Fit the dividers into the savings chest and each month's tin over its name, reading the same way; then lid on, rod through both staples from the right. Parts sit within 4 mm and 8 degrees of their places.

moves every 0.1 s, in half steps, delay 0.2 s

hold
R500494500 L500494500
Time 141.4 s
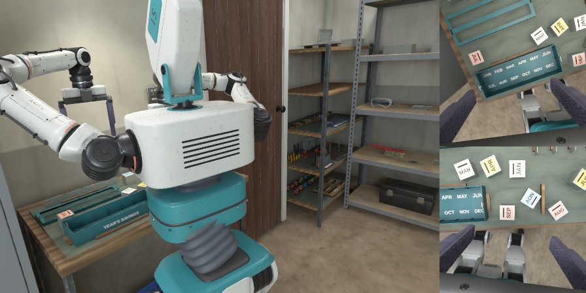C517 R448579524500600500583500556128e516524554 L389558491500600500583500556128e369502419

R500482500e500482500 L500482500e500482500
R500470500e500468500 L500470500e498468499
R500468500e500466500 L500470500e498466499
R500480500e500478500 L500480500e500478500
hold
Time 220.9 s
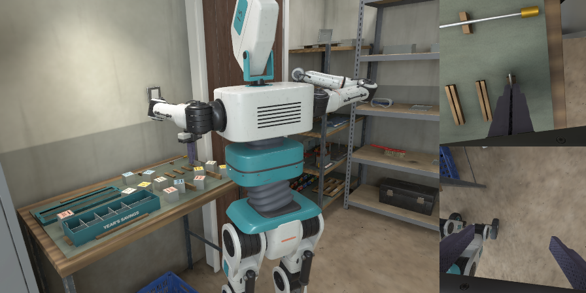C517 R592587599500600500593500538128e660541576 L456632621500600500570500572002e435545552

L497426494
L492410482e478448478
L480430447e453452453
L465462411e430470425
L455486389e424482408
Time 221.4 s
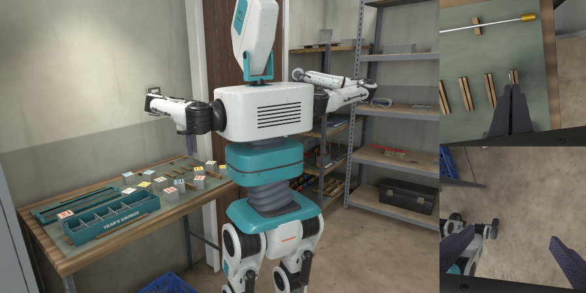C517 R592587599500600500593500538128e660541576 L455616618500600501570500572002e429535545

L451496380e428488397
L452500374
L452500374
L451502373
L450502375
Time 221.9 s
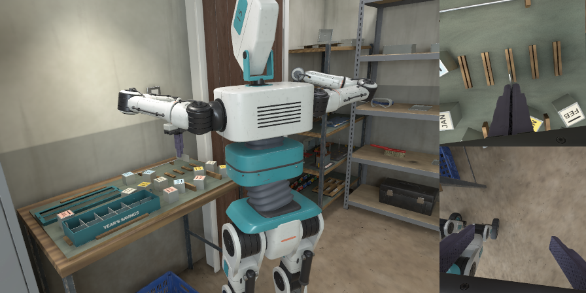C517 R592587599500600500593500538128e660541576 L442612583500600501570499572002e410533515

L452502374
L452502374
L450502375
L450500375
L450500375
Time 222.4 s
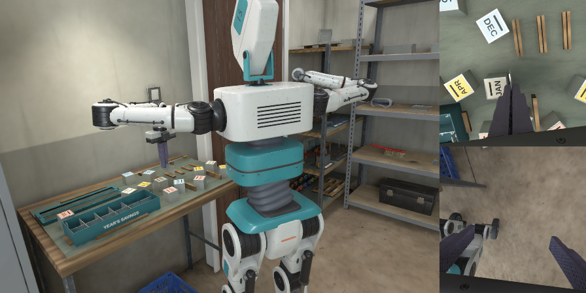C517 R592587599500600500593500538128e660541576 L429613549500600501570499572002e406541476

L451500373e560558362
L452502378
L458502388
L466502414
L477500443
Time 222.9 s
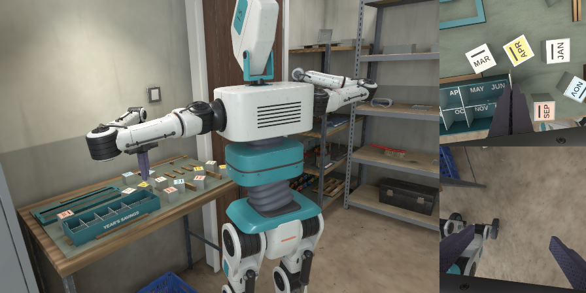C517 R592587599500600500593500538128e660541576 L417613519500600501570499572002e423555441

L488500472
L495500493
hold
hold
L498524499
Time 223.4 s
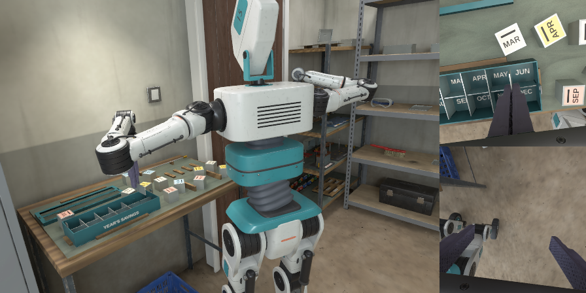C517 R592587599500600500593500538128e660541576 L413613509500600500570500572002e428557436

L498546499e505504496
L501548498e505502496
L500540500e503502499
L500528500
L500518500
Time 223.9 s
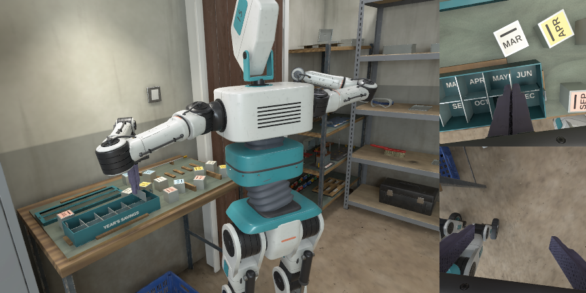C517 R592587599500600500593500538128e660541576 L413622508500600500570500572002e429557435

L500508500
hold
hold
hold
hold
L500514500
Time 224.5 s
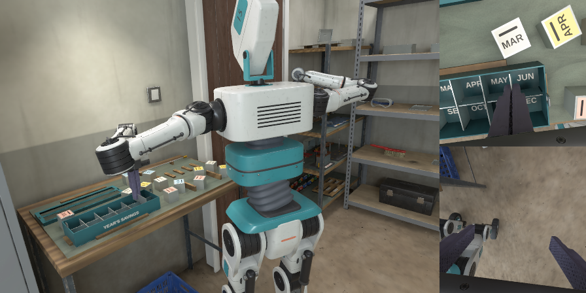C517 R592587599500600500593500538128e660541576 L413625508500600500570500572002e429557435

L500526500
L500530500
L502528501
L500518500
hold
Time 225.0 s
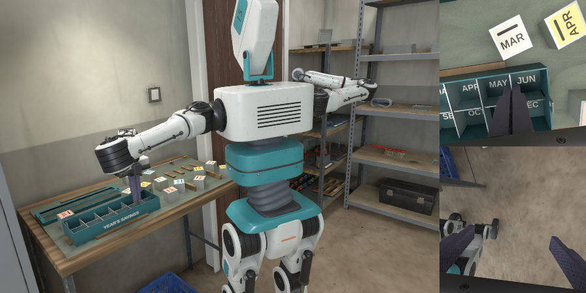C517 R592587599500600500593500538128e660541576 L413631509500600500570500572002e428556435

hold
L500502500500500500512
hold
hold
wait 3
L500490500
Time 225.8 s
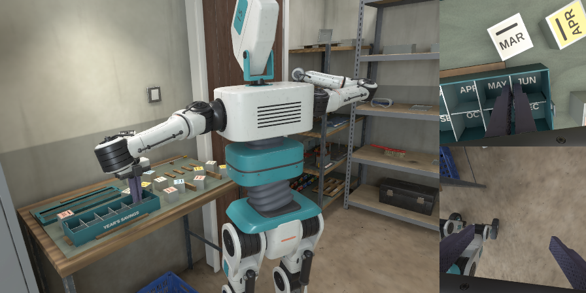C517 R592587599500600500593500538128e660541576 L413632509500600500570500572014e428556435

L500474500e504506498
L500452500e504508498
L501430503e499506502
L511432513500508500540e488500514
L524456530500522500540
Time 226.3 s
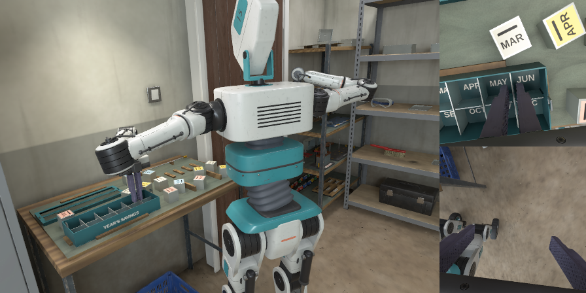C517 R592587599500600500592500538128e660541576 L413624509500600500570500572014e429557435

L543480554498540499540
L561494579498560499539
L570502591500574500500
L573504590501578498500
L571502586501580498500
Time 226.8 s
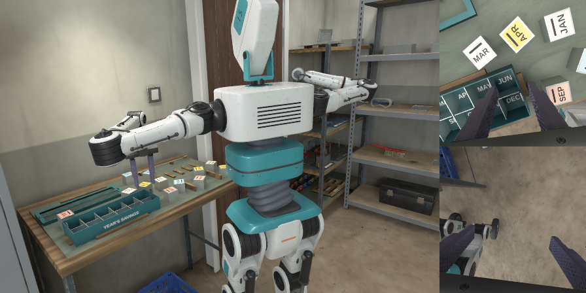C517 R592587599500600500593500538128e660541576 L426615525500600499594501535060e415550451

L566502586501580498500
L566502586501580498500e472456627
L565502583501578498500e484458625
L564500582503578499500e498466621
L565502581503580499500e511472622
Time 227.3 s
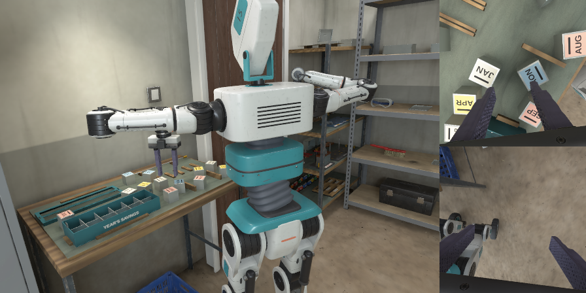C517 R592587599500600500593500538128e660540576 L443616546500600499594500467060e405538486

L564502582501580498500e518478614
L564502582501578498500e529484611
L565502583503578499500e538488607
L566500586503578499500
L570502588501580498500
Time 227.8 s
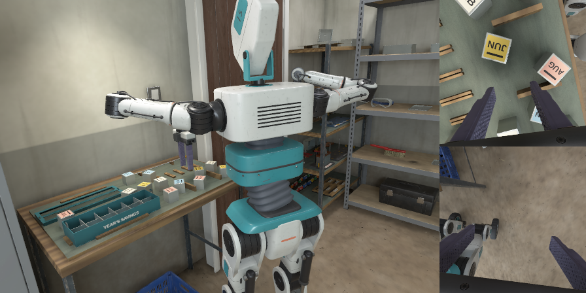C517 R592587599500600500593500538128e660541576 L462617571500600499539499408060e412532519

L572502592501580498500
L568504587503572499500
L557508574503560499500e558510568
L539516552503540499500e543508545
L519526527503518499500
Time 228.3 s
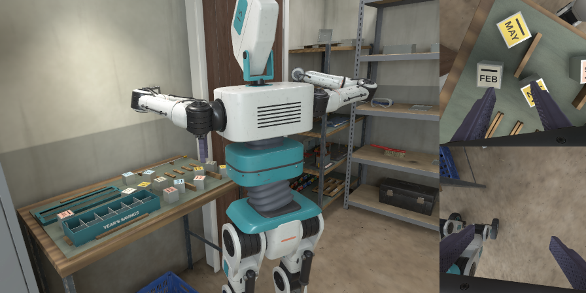C517 R592587599500600500593500538128e660541576 L481618595500600499471499404060e428534544

L504524509
L499512502
hold
hold
hold
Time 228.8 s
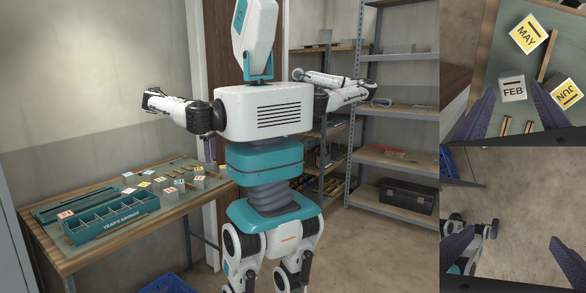C517 R592587599500600500592500538128e660541576 L484622598500600500463500407060e431537548

L499510502
L499520502500498500500
L497524501
L497520501
L500512500
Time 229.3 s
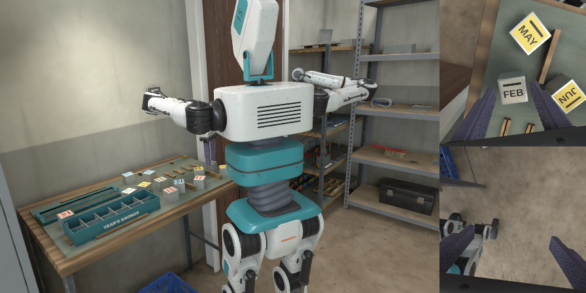C517 R592587599500600500593500538128e660541576 L483626598500600500464500407060e431538548

hold
L500500500
L500500500500500500478
hold
hold
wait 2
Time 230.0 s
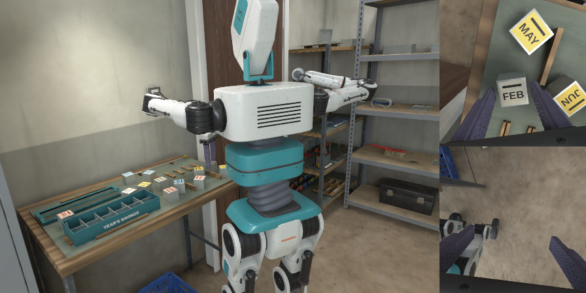C517 R592587599500600500593500538128e660541576 L483627598500600500464500407046e431539548

hold
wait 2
L500482500
L498458499
L498426496
L492406491500496500500e489448480
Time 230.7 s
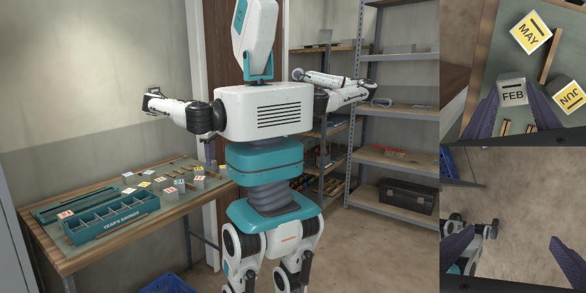C517 R592587599500600500593500538128e660541576 L483623598500600500464500407046e431537547

L468424463500482500500e470454460
L442456432498464499500e445472432
L423482413498450499500e429488407
L416496401497442501500e430498393
L413502398497438501500e437504381
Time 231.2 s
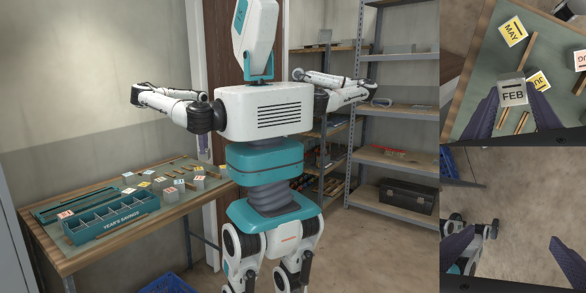C517 R592587599500600500593500538128e660541576 L469606583501600501493501400046e419528532

L412502397497434501500
L412502397497430501500
L412502397497430501500
L412502397497428501500
L412500397497426501500
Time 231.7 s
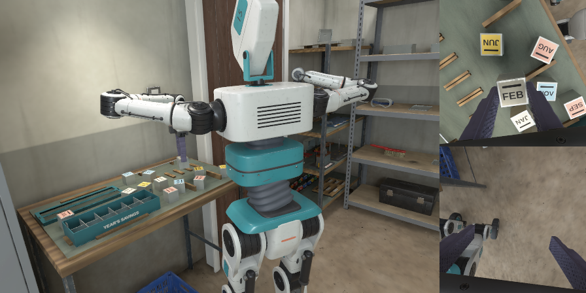C517 R592587599500600500593500538128e660541576 L446607555501600501554500416046e406533495

L412500397497426501500
L410502396497426501500
L409502397497424501500
L409502397497424501500e559562393
L410502396496426502500e563554405
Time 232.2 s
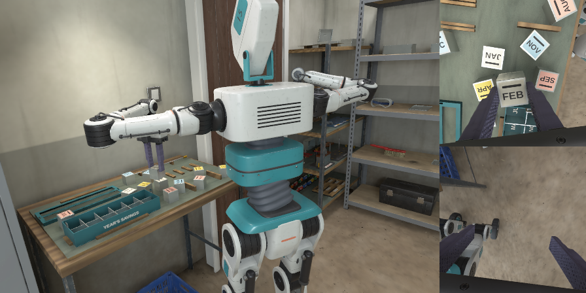C517 R592587599500600500593500538128e660541576 L422606527501600501596499471046e413549455

L412502397497428501500e563520418
L411502394497430501500e558486430
L410500396496432502500e553478440
L408500395496434502500e546474452
L409500397499438502500e535478467
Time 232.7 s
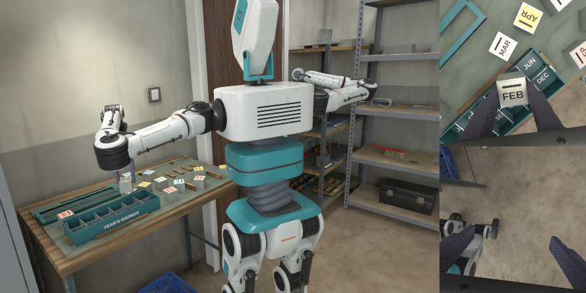C517 R592587599500600500593500538128e660540576 L401607501501600501595499531046e430553433

L414502400499444502500e523488481
L423504413498452503500e512500491
L449516441496468502500e508500493
L474528469497486501500e504502498
L491522488e500500500
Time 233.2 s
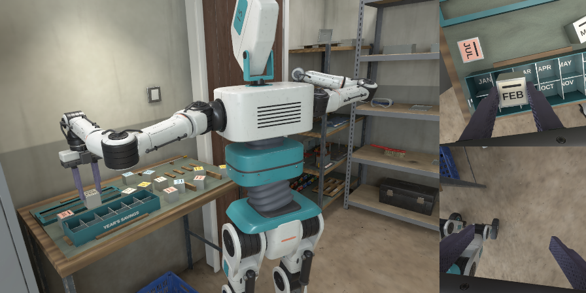C517 R592587599500600500593500538128e660541576 L381608478500600501571499570046e436551428

hold
hold
L498498499
L498504499
L500522500
